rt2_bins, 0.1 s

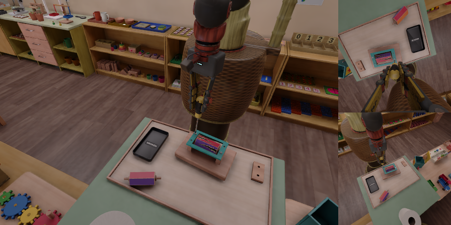R 381 31 936, 0 0 -100, -24 -97 0, 24. Camera 853 170 1312, -67 -36 -65, -47 88 0

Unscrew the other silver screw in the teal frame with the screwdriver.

0 128 128 128 128 128 87 226
